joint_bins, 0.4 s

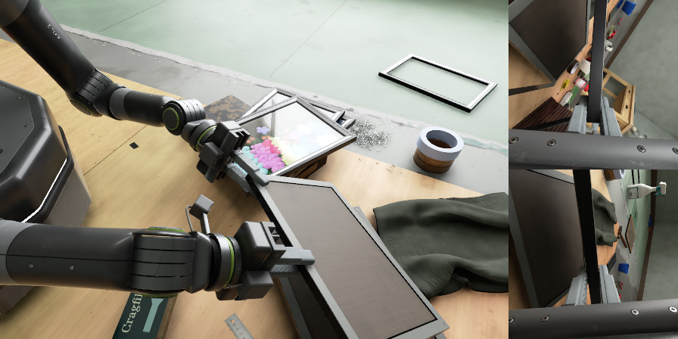R joints 49 -20 40 24 -34 50, 708 178 203, 60 63 -49, 32 37 87, 15. L joints -1 19 103 42 -28 -86, 581 286 203, 94 -24 -25, 33 38 86, 15. Torso joints 43. Camera 771 -75 647, -34 62 -70, 88 48 0

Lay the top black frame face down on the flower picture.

125 130 139 176 97 93 31 97 157 166 106 131 168 0 128
